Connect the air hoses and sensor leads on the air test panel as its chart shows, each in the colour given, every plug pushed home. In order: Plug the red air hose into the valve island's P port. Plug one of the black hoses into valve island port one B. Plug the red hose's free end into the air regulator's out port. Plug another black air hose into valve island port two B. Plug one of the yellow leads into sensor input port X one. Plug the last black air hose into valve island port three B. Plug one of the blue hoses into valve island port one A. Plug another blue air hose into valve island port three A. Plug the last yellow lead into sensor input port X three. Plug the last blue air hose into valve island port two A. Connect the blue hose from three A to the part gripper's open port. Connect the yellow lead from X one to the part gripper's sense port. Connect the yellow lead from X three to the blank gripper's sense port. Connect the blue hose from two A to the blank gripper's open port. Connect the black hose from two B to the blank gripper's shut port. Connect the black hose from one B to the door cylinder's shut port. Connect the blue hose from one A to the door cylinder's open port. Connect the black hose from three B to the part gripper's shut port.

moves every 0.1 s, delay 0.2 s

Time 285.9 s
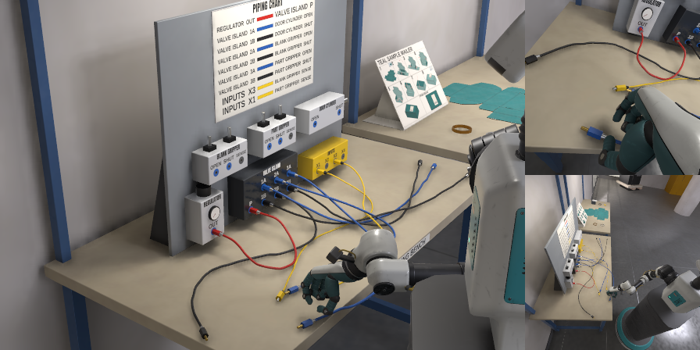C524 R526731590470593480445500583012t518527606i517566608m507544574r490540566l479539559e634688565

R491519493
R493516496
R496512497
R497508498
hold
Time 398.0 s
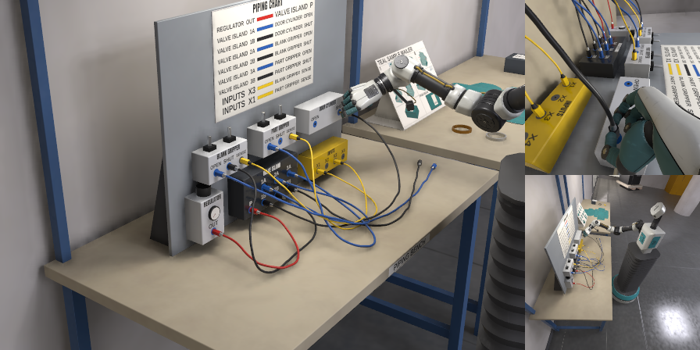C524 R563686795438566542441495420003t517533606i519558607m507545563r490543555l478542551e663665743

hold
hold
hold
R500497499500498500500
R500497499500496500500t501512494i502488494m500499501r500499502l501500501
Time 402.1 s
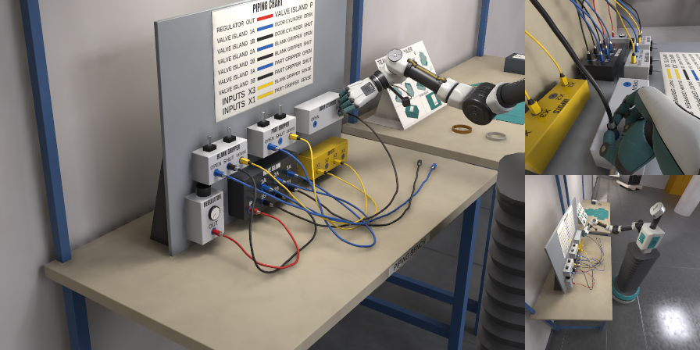C524 R560685797435567536448495415002t521534607i518558609m507545563r490543555l478542551e657660744

hold
hold
hold
R501498498
hold
hold
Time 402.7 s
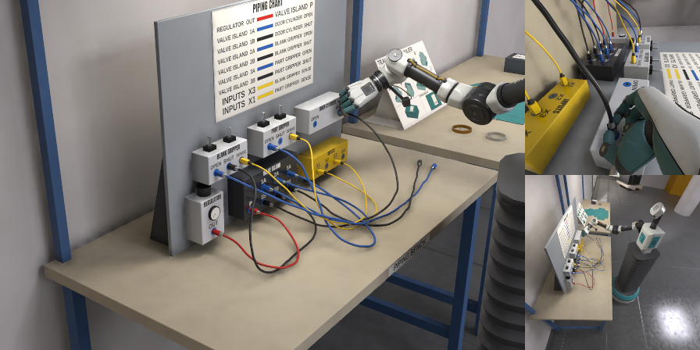C524 R560685797435567536448495415002t521534607i518558609m507545563r490543555l478542551e657660744

hold
hold
Rt500514492i503487492
Rt500500501i500499500
Rt500498500i500502500
Rt500496500i499504500
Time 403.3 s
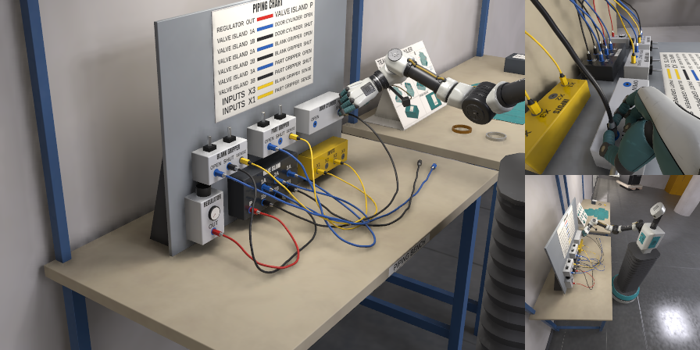C524 R560685797435567536448495415002t521534607i518558609m507545563r490543555l478542551e657659744

Rt499492500i499509499m500499503r500499502l500499501
Rt497493500i499507499m500499506r500498506l501498505
Rt497497499m500500506r500499504l500499504
Rt498501499i500500499m500500506r501497504l501498504
R503496497i500499500m499500505r501498504l501499504
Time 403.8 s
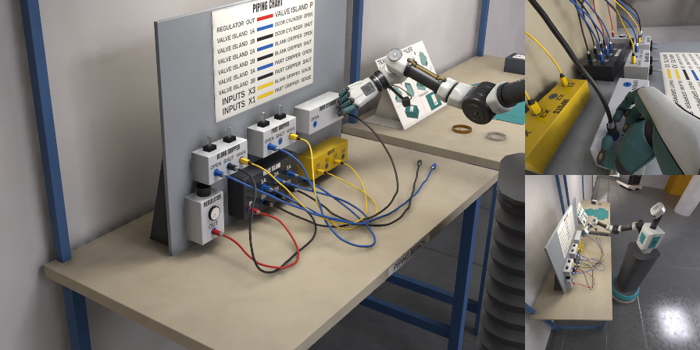C524 R560685797435567536448495415014t519526608i517567608m507544567r490542559l478540554e656659744

R505493495m499500504l501499504
R509489494r500500502
R512485494500501500500r499500502
R518483495500504500500l500500501
R524482497499507500500
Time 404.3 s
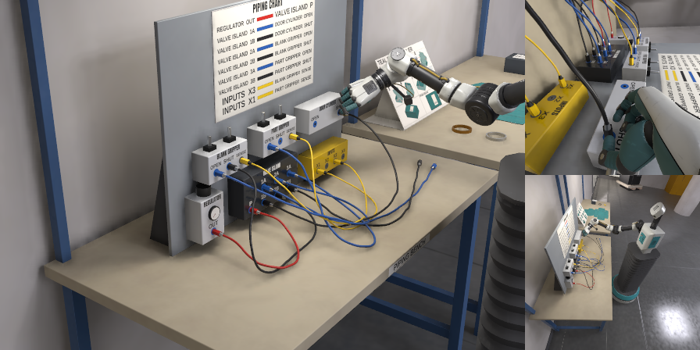C524 R562683795435567536448495415012t518528607i517566608m506544573r491540564l479539559e659661744

R530483500499511499500r500501501
R534487504499514497500
R536492507498516496500m500500501
R535496511498517495500
R533499513498518493500
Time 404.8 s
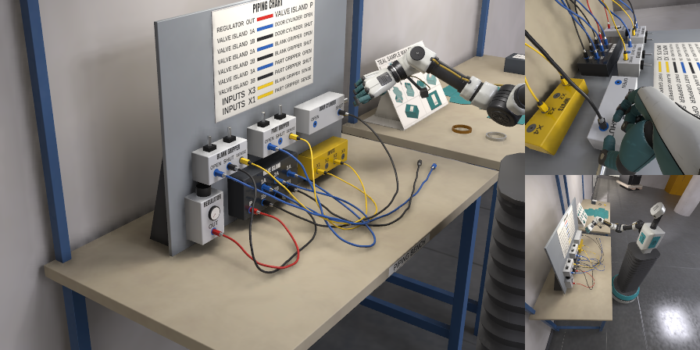C524 R575677796443569545435496424012t518528607i517566608m506544574r490540566l479539560e676663748

R531503514497519492500
R530508514497519492500
R529513514497519493500
R530519514498519493500
R532524513499520493500
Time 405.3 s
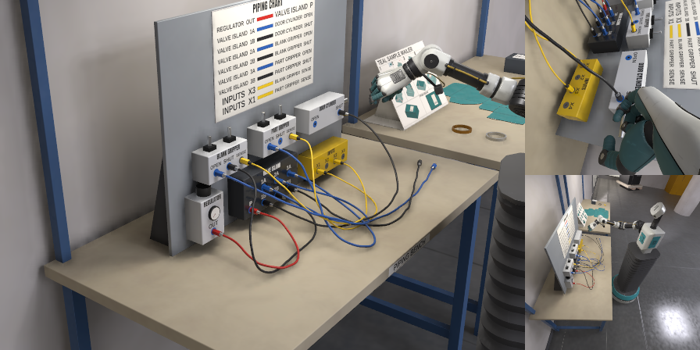C524 R591679804467576556415502447012t518528607i517566608m506544574r490540566l479539560e692659752

R534529512500520494500
R535532511501520495500
R536534510502520497500
R536534508503520498500
R537533505504520500500
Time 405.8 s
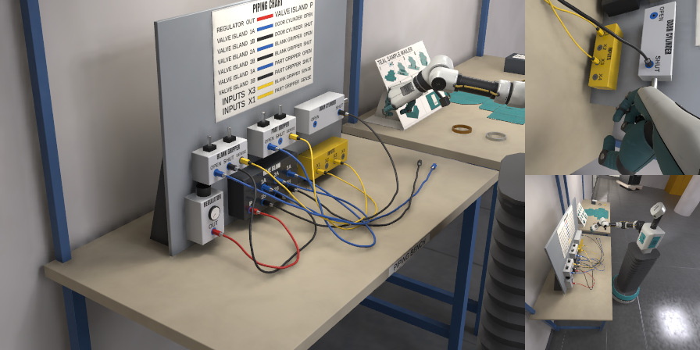C524 R608693811493579561403510477012t518528607i517566608m506544574r490540566l479539560e702658751

R537531502505519502500
R537530498506519503500
R537531494506518505500
R534532491506517505500
R530535490505516505500
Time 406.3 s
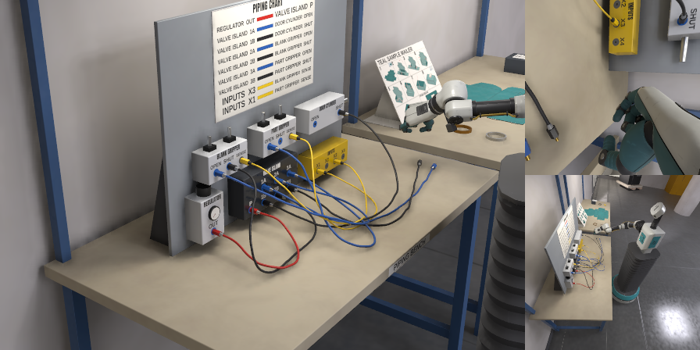C524 R626708813512575565401508509012t518528607i517566608m506544574r490540566l479539560e715659747

R524533492504515504500
R518531495502513503500
R513525497501510501500
R508518499501508500500
R504510500
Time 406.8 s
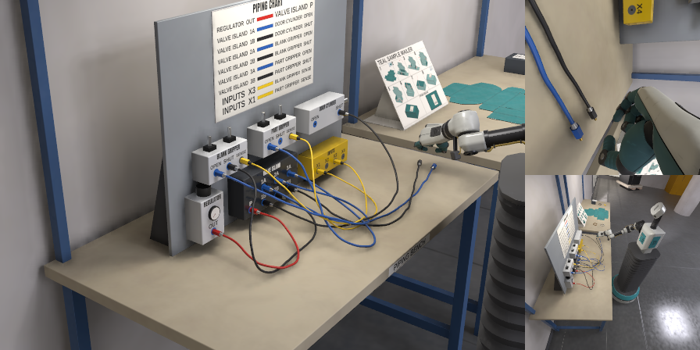C524 R639724810523572565406500533012t518528607i517566608m506544574r490540566l479539560e721670736

R501504500500502500500
hold
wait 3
R499498499
R498498499
hold
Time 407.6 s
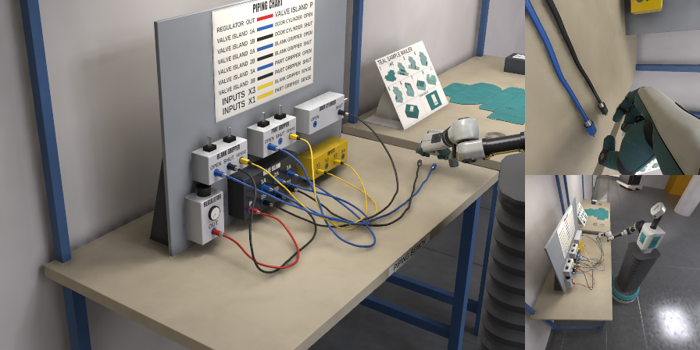C524 R641728810526572564408500538012t518528607i517566608m506544574r490540566l479539560e719675732

hold
hold
R500503500500501499500
R500509500500502499500
R500515501500503500500
R501519501500504500500
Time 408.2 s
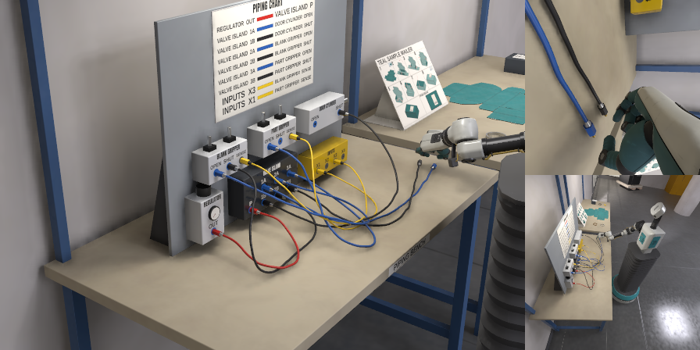C524 R641729810527572564408500538012t518528607i517566608m506544574r490540566l479539560e718675732

R501518501
R500516499
R500510499
R500507499
hold
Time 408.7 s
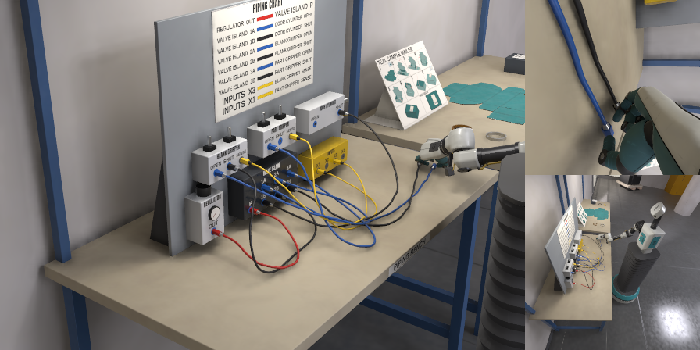C524 R641737811530572563409501543012t518528607i517566608m506544574r490540566l479539560e713681727

hold
R500501499
Rt501505500i501495500
hold
Ri501495500
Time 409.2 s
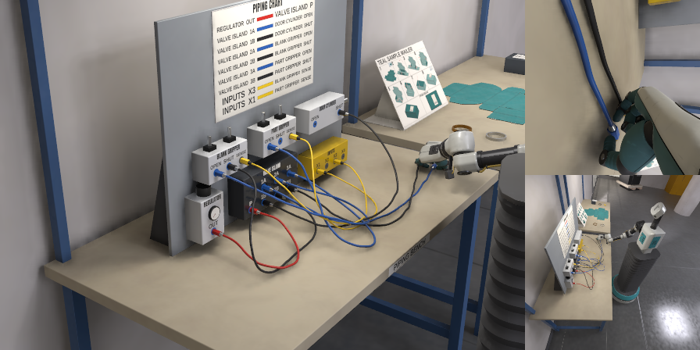C524 R641739810530572563409500542012t517528606i517566608m506544574r490540566l479539560e712682726

Rt500502500i500495500
Ri500495500
Rt500502500i501495500
Rt501501499i501496498
R501502499t501509495i502490494m500500497r500500497l500501498
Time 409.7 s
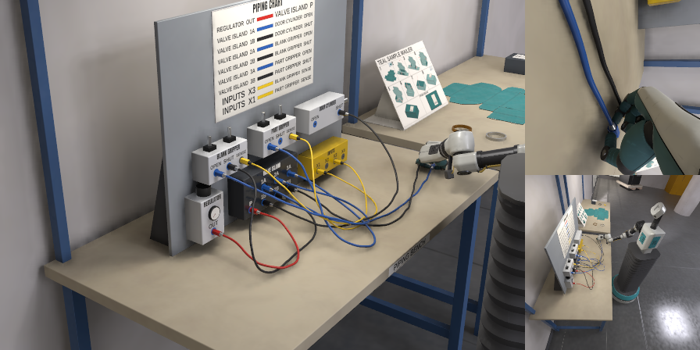C524 R641738810529572563409500542005t517532606i518561608m506544574r490540566l479539560e712682726

Rt502516491i503484490l501500497
Rt502517491i503483490m500500497r500500497l501500497
Rt502518490i503482490m500500497r500500497l501501497
Rm500500497r500500497l501500497
Rm500500497r500500497l500500498
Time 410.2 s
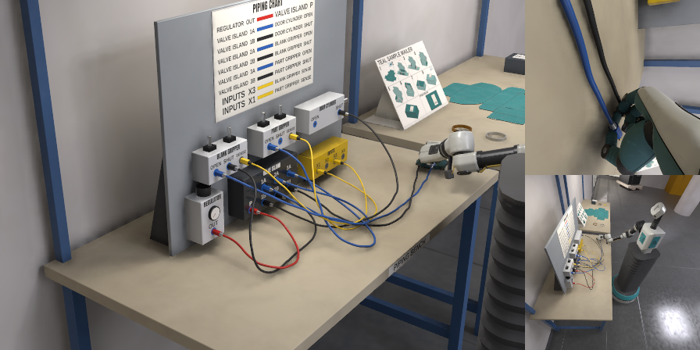C524 R641738811529572563409500542001t518535605i520559607m506544571r490540563l479539557e712682726

Ri503482489m500500497r500501497l500500498
hold
Rt502517490m500500497r500501498l500501498
R501500499
R501497499m500501497r500501498
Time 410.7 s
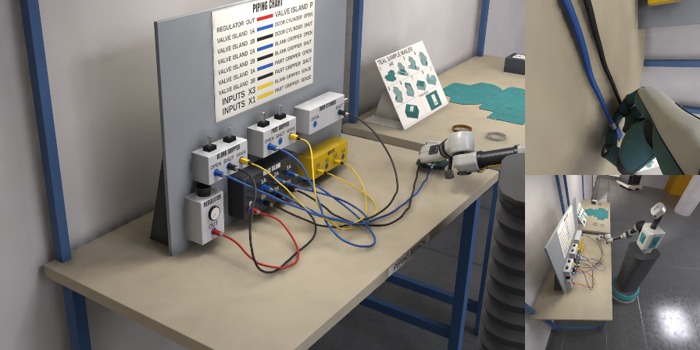C524 R641739810529572563409500542001t518535605i518559607m506544566r490541558l479540553e712682726

R500491499
R498483499500499500500r499501499l500501499
R495472497500496500500t501514493i503486492r499501499
R492462495499493500500t500509495i502490494m500501499l500501499
R488454494499491500500t500507497i502492496r500501499l500501499
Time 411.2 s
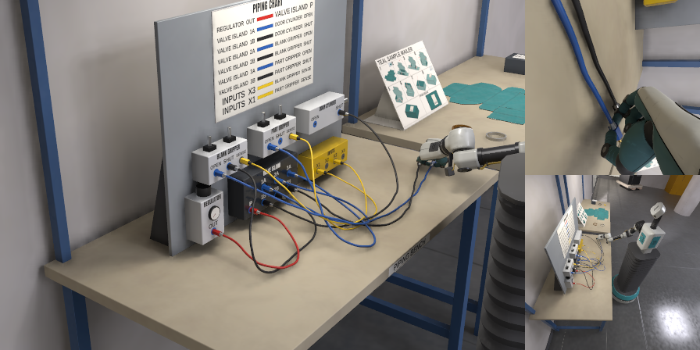C524 R641735810529572563409500542001t519535606i518558607m506545563r490542556l478541551e713681728

R483448492497490499500t500507496
R477446491496490499500
R471445489495491498500t500508496i501491495
R467447488494491498500t500511495i501489494
R464448487493491498500t500509496i501491495
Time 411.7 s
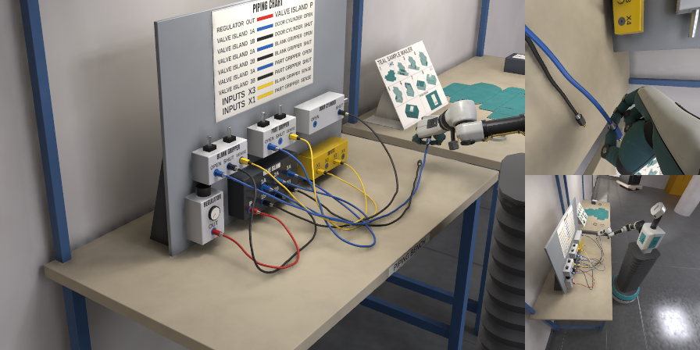C524 R633713807520574564404502527002t518534606i519558607m506546562r490543555l478542550e721665740

R463451485493491498500t500510495i502489494
R461452483493489498500t501507497i502492496
R459456480493487499500
R458460478494485500500
R458468475494484500500t500510495i501490495m500499501
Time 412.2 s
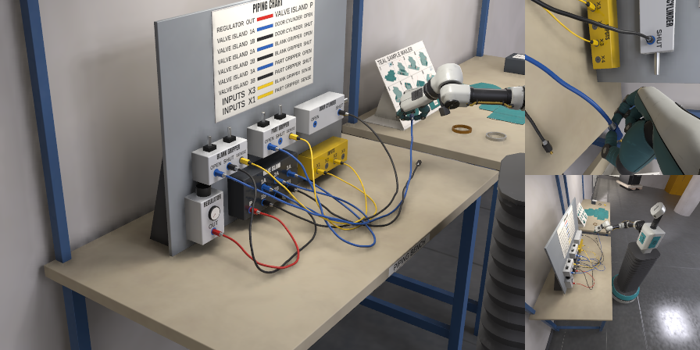C524 R616690800513580558401508511002t518534606i519558607m506546562r490543555l478542550e712657750

R457475473495482501500t500509495i501491495
R457482472496480502500t501511494i502489494
R457489471498479503500t501513493i503487492
R460494471499479503500t501514492i502486491
R462497470499479504500t502516491i503484490
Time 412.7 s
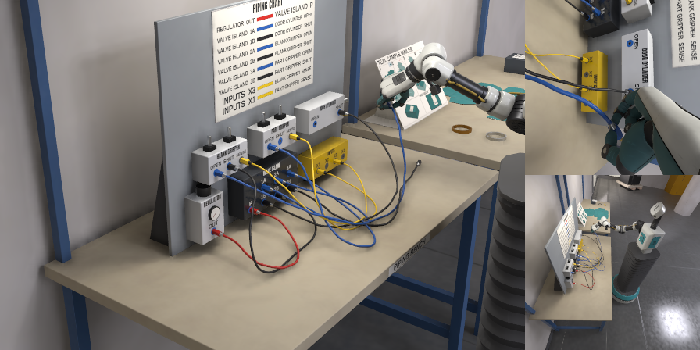C524 R595678788495585553402506481002t518535605i520558608m506545563r490543555l478542550e689669745

R465497470500479505500t502518490i504483489
R467498471501479505500
R467499471502480505500
R465499470501480505500
R463501470500481504500
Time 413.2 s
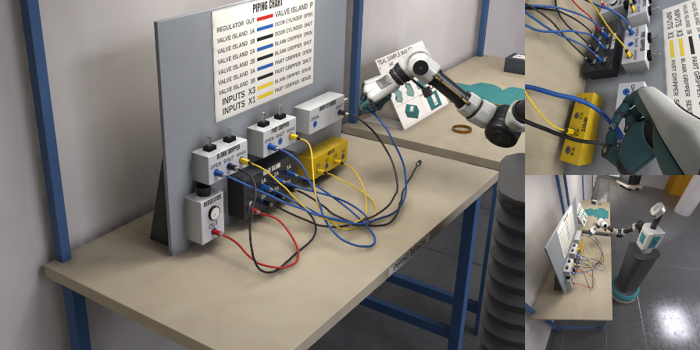C524 R577677774472584547414500448001t518535605i518558607m506545563r490543555l478542550e672675738

R462504472500482503500
R462508477499484502500
R463511484499487501500
R467512493499491501500
R472513502499494500500
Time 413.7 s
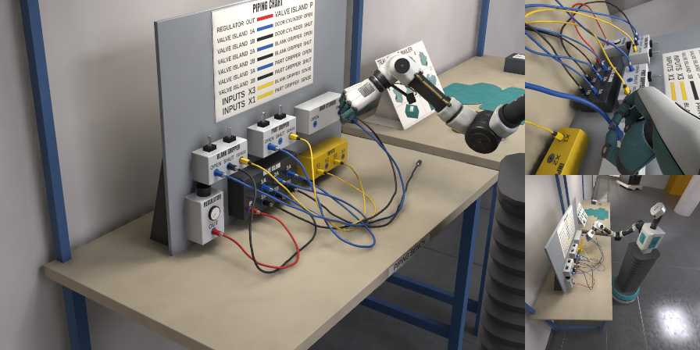C524 R558680762455582536433496426001t518535605i518558607m506545563r490543555l478542550e655676728

R478512507
R483509510500499500500
R488506508
R492503506t501515491i503484489
R496501502t501514493i503485491
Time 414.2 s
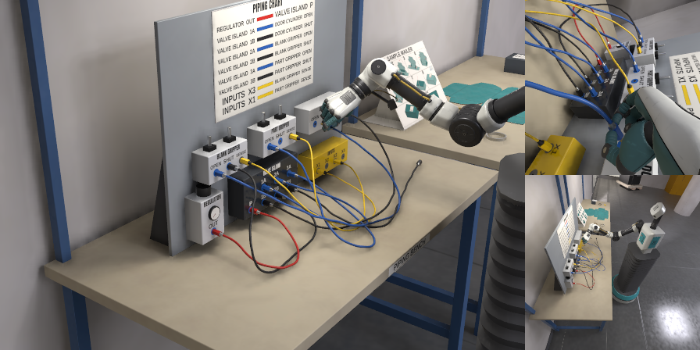C524 R546687764453582531439495421001t518535605i518558607m506545563r490543555l478542550e643670725

R498499500t500509496i502489494m500501499
Rt500506497i500492495
hold
Rt501507497
hold
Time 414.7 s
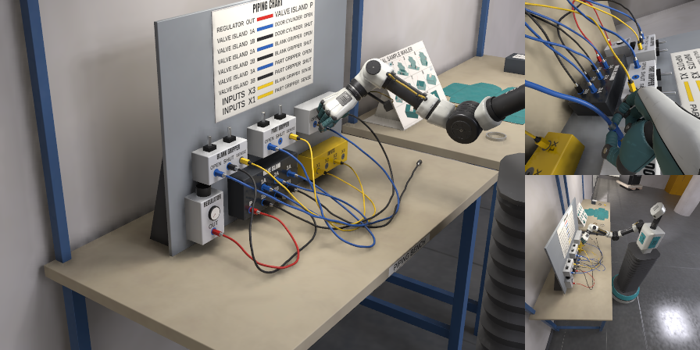C524 R544688765453582532439495421002t517534606i518558608m506546562r490543555l478542550e641667725

hold
R502498498
hold
hold
hold
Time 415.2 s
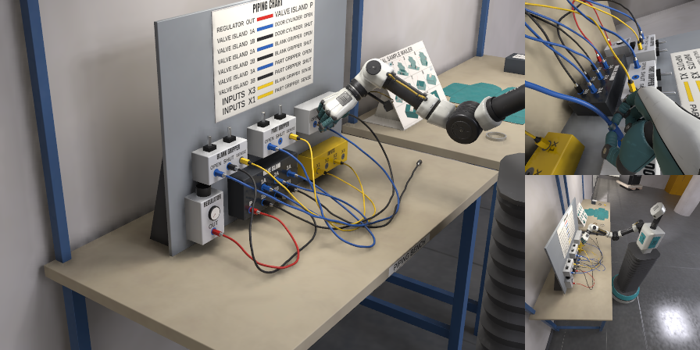C524 R544688765453582532439495421003t517534606i518558607m506546562r490543555l478542550e641667725

R500498500499498499500
R498498501498497498500
R497497502
R496497502
R496498502
R496497502
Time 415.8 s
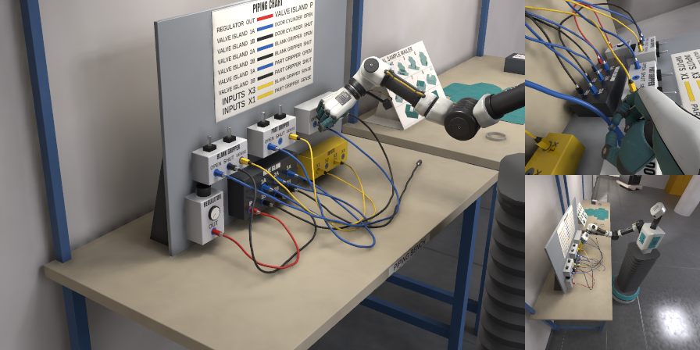C524 R543688766453584529441495420003t517534606i518558607m506546562r490543555l478542550e639665726

hold
hold
Rt501510495i502490494m500499501
Rt501512494i503488493
R500498499t501514493i503486492
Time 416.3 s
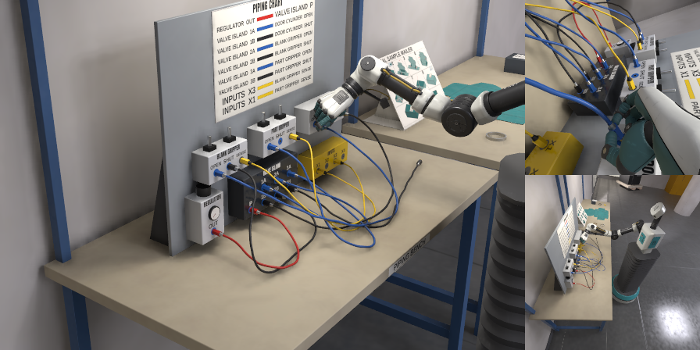C524 R542687767453584529441495419003t518534606i518558607m506546562r490543555l478542550e637663727

R500498499502500502500t501512494i500488493
R500497498505500507500t501509496i497492495
R500496498507500510500
R501497499508501512500
R501497500509501512500t500508496
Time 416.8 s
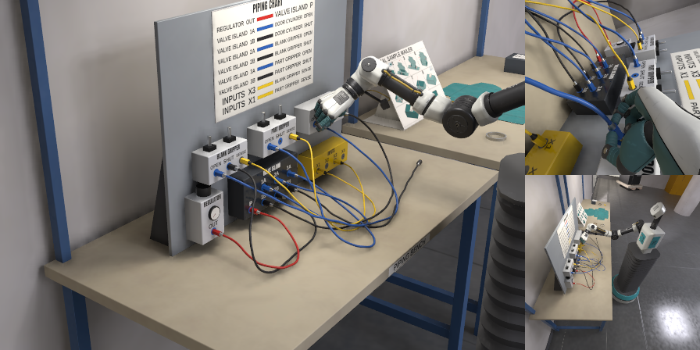C524 R542687767451581531441495419002t517534606i519558608m506545563r490543555l478542550e639664726

R502497500509501512500t500507497i501492496
R501496500509501512500
R501496499509501512500t500506497i501493496
R500496499
R500496500499501499500
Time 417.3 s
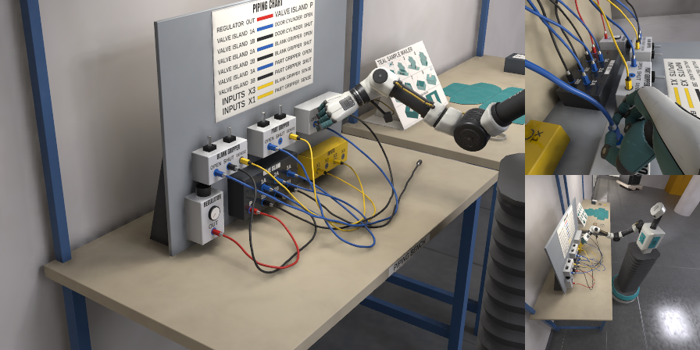C524 R541687767437566541441495419003t518534606i518558608m506545563r490543555l478542550e647673725

R500496500496500494500
R500497500496500495500
hold
Rt499506497i501493497
hold
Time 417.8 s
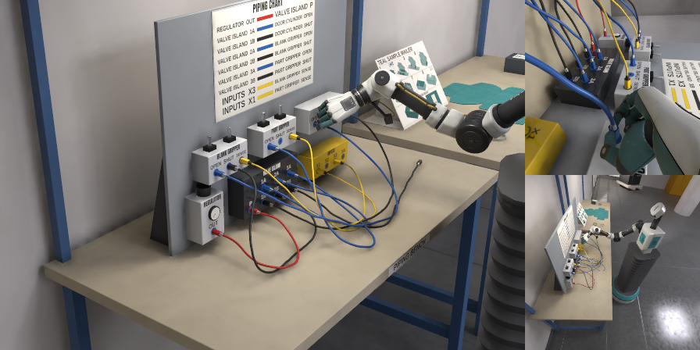C524 R541686767437565542441495419003t519533606i518558607m506545563r490543555l478542550e647674724

Rt499509495i502491495r500500501l501499501
R500497500500498500500t500517490i503484490m500500501r500500502l501499502
R500497500500497500500t502525483i505478483l501499501
R500496500500495500500r499500500
R499496500500495500500t502525483i504476483m500500499r500500499l500500499
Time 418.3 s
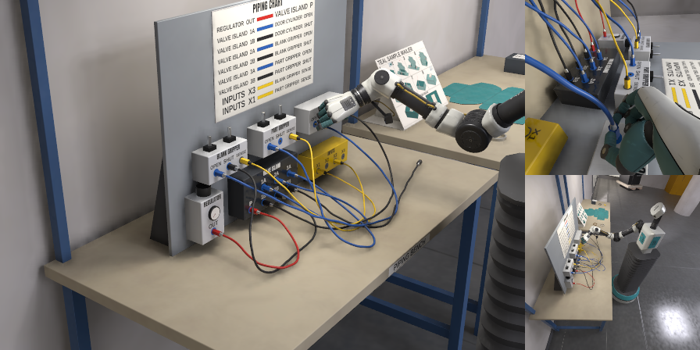C524 R541686767437565541441494419003t518534606i519558607m506545563r490543556l478542551e647673725

R499496501501496500500
R498497502501497500500
hold
hold
hold
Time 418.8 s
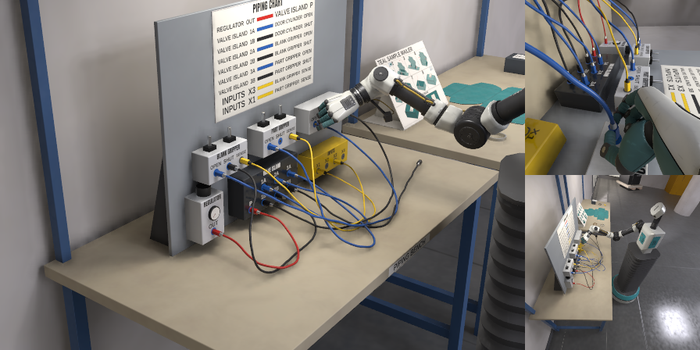C524 R541686767434565537447495415002t520535606i519558608m506545563r490543556l478541551e646671727

R498495503500500500500
R497494504500499500500
R495494505500498500500
R495494505500498500500
R494494506
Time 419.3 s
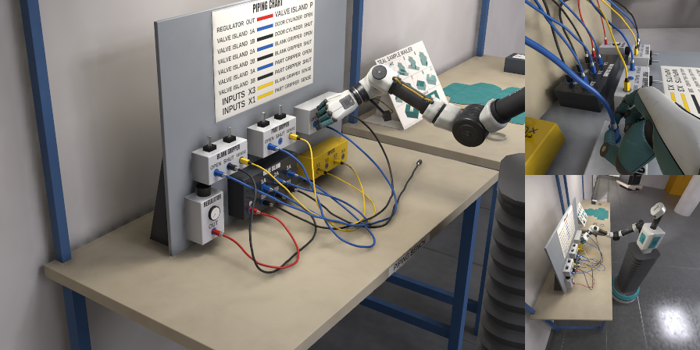C524 R540686768434565536448495415001t520535606i519558608m506545563r490543556l478541551e645670727

R494494507501499501500
R494494508501499501500
R494494508
R494494508500499500500
hold
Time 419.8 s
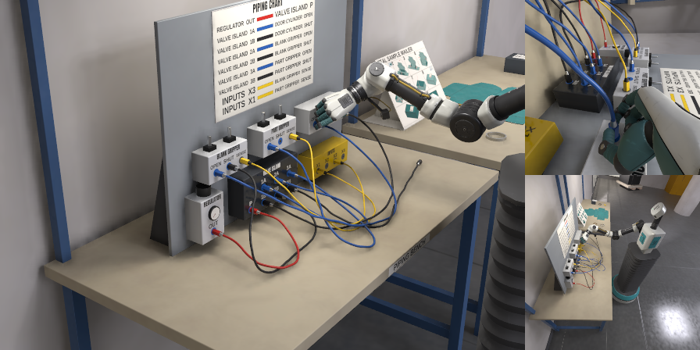C524 R539686768432566534451495413000t523536605i519559608m506545563r490543556l478541551e643667728

hold
R497493505
R497493505501501501500
hold
hold
